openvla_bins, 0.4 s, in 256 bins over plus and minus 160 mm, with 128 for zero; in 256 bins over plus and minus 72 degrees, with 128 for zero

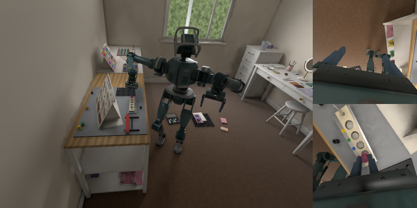R -232 -89 1467, -9 89 44, -99 -14 8, 20. L 354 22 1016, -7 81 59, -92 -28 28, 110. Base. Camera 906, 7 -81 -59

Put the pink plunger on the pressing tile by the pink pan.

128 142 137 128 128 128 34 128 128 128 128 128 128 255 128 128 128
